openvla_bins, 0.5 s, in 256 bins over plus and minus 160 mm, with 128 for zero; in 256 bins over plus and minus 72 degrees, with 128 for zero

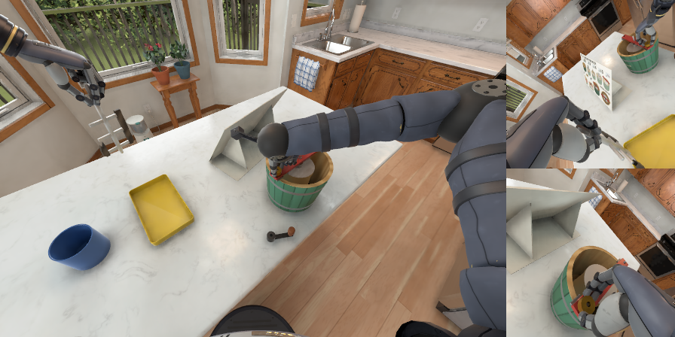R 76 2 591, -1 67 74, 45 -66 60, 23, tips 15 27 124, 24 64 125, 6 65 125, -10 43 56, -22 42 51. L -411 -177 477, 0 67 74, -77 47 -42, 0, tips 19 -39 123, 25 -52 126, 6 -55 125, -10 -43 56, -22 -42 51. Base. Head -2 48. Camera 664, 0 -67 -74

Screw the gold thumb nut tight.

128 128 128 128 184 190 22 128 129 128 128 128 128 128 128 128 128 128 128 128 128 128 128 128 128 128 128 128 0 127 129 129 128 128 128 128 128 128 128 128 128 128 128 128 128 128 128 128 128
